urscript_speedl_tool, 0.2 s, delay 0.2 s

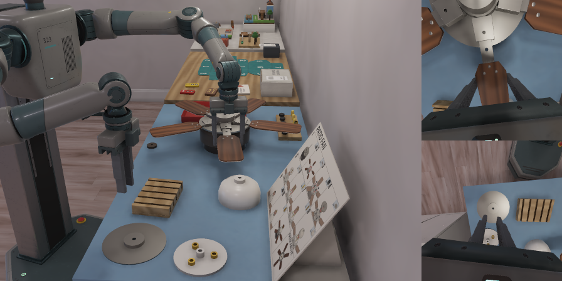R -230 573 947, 0 100 0, 31 0 95, 28. L 56 661 1380, 0 100 -3, 100 0 4, 84. Base. Camera 771, -1 43 90, 100 1 0

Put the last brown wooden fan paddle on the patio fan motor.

speedl(in_tool([0.000, 0.000, 0.000, 0.00, 0.00, 0.00]), a=5) # right
rq_move(199) # right
speedl(in_tool([0.020, 0.003, -0.005, 0.02, 0.12, 0.00]), a=5) # left
rq_move(108) # left
set_base([0.000, 0.000, 0.00])
